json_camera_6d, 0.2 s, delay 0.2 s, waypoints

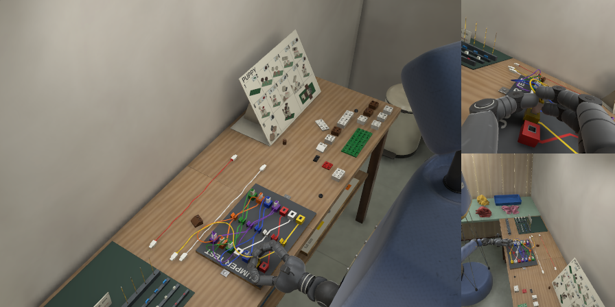R 70 318 1669, -80 -32 51, 51 -81 29, 0, tips 0 -11 158, 15 5 158, -15 17 160. Base. Camera 1445, -1 -72 -69
{"arm": {"position": [0.070, 0.318, 1.669], "rotation": [-0.321, -0.493, -0.809, 0.515, -0.808, 0.288], "gripper": 0.000, "thumb": [0.000, -0.011, 0.158], "index": [0.015, 0.005, 0.158], "middle": [-0.015, 0.017, 0.160]}, "base": [0.000, 0.000, 0.000]}

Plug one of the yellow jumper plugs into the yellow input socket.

{"arm": {"position": [0.070, 0.320, 1.669], "rotation": [-0.320, -0.494, -0.808, 0.515, -0.807, 0.289], "gripper": 0.000, "thumb": [0.000, 0.006, 0.146], "index": [0.015, -0.007, 0.151], "middle": [-0.015, -0.002, 0.151]}, "base": [0.000, 0.000, 0.000]}
